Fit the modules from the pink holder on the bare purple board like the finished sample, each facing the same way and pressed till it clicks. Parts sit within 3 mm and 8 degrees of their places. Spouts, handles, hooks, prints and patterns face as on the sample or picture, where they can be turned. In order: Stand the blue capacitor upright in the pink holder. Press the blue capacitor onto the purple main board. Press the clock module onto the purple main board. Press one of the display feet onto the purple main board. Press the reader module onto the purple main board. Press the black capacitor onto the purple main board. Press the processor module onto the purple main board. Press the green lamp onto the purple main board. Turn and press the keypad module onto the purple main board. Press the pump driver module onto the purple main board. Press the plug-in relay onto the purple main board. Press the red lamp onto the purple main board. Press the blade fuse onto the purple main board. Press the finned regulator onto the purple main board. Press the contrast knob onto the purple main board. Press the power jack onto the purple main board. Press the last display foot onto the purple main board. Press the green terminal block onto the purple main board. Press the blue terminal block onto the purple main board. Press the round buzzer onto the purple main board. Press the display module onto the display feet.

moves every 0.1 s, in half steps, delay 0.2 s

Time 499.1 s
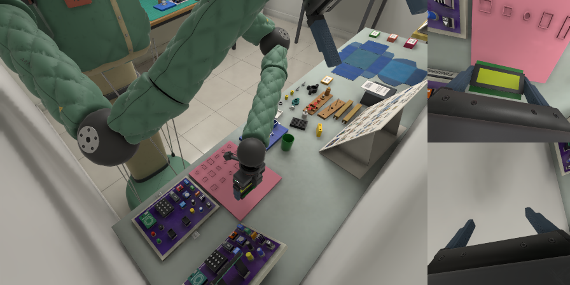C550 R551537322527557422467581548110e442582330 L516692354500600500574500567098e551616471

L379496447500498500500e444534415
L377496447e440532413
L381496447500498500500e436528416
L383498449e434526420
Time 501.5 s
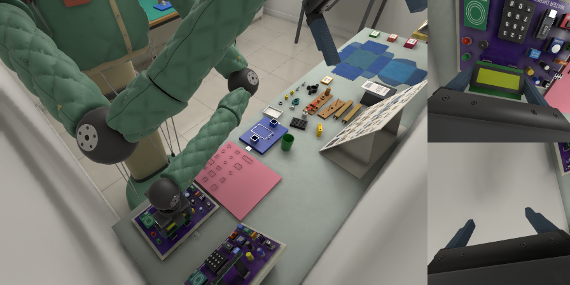C550 R551537323527557422467581548110e442581331 L459699328500600499572500569099e521631437

L498506502
L498498502e502494492
L498494500
L498492500
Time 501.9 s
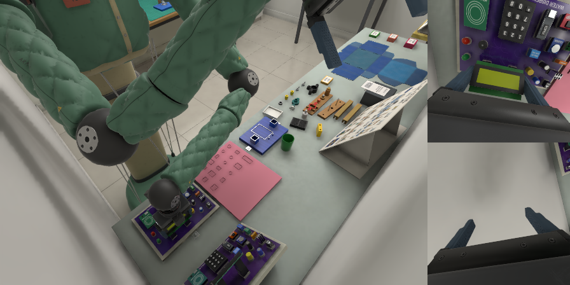C550 R551538322527557423467581548110e442582331 L459699328500600500572500569098e522631437

hold
hold
hold
L496494500500500500510
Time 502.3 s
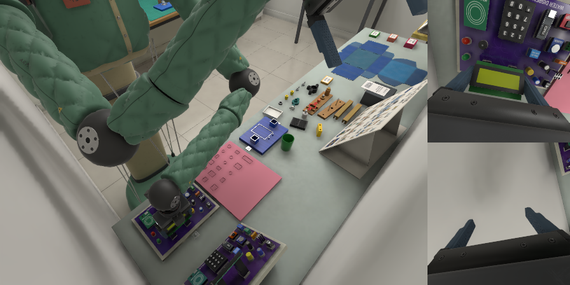C550 R551537322527557423467581548110e442581331 L459699328500600500572500569098e522631437

L496496500500500500509
hold
L498500502
hold
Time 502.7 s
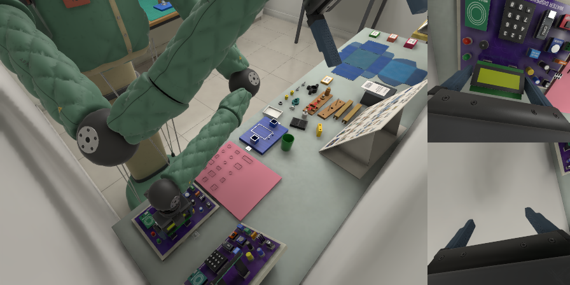C550 R551537322527557423467581548110e442581331 L459699328500600500572500569108e522631437

hold
hold
hold
L498484500
L498466500
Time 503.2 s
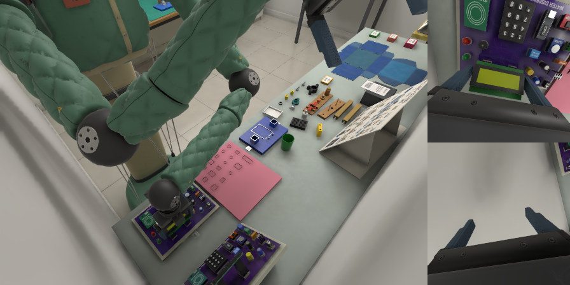C550 R551537322527557423467581548110e442581331 L459699328500600500572500569107e522631437

L498440500
L500422504
L512404518e534470497
L529402537e548466515
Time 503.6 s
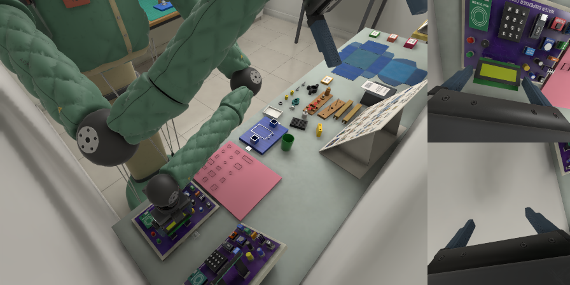C550 R551537322527557423467581548110e442581331 L459688328500600500572500569107e524628436

L545424553e555472537
L554450563
L551466559
L539472547
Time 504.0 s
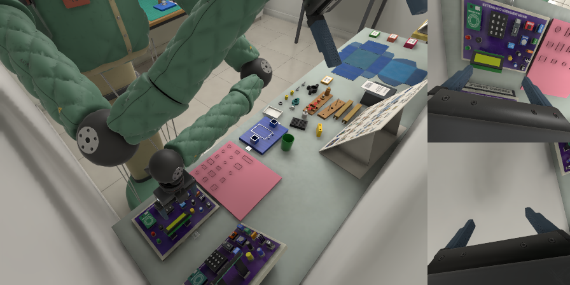C550 R551537322527557423467581548110e443581331 L468672338500600499572501569107e536623445

L527480533
L517486524
L508492512
hold
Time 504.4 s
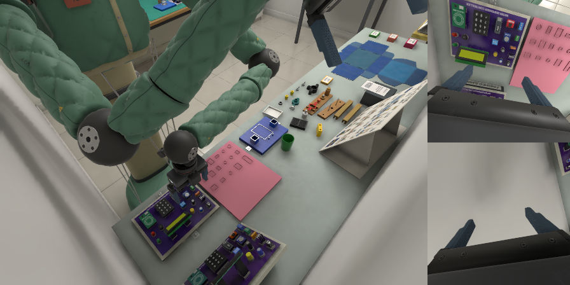C550 R551537322527557422467581548110e442581331 L475668346500600500572501569107e542621453

hold
L496498502
hold
hold
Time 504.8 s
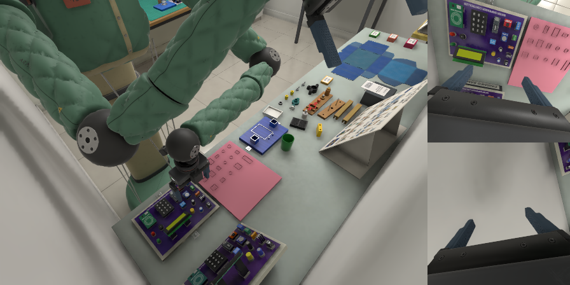C550 R551537322527557423467581548110e442581331 L476668347500600500572500569107e542620453

hold
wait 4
L498498502
hold
hold
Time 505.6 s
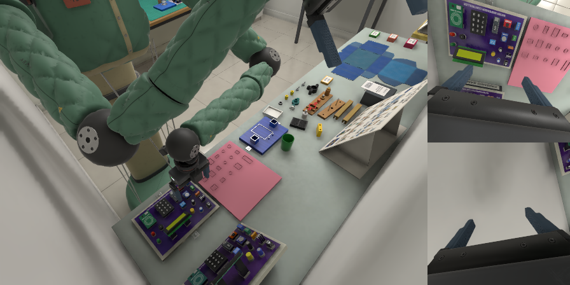C550 R551537322527557423467581548110e442581331 L475668347500600500572500569107e542620453

L496498500
hold
hold
hold
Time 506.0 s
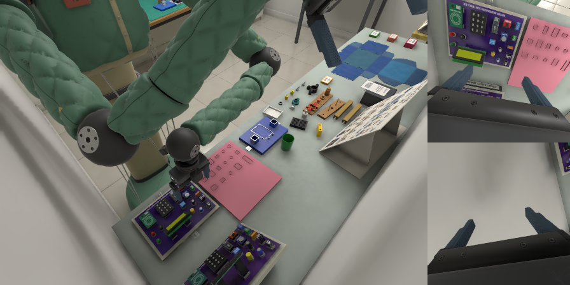C550 R551537322527557423467581548110e442581331 L476668347500600500572500569107e542620453

hold
hold
hold
hold
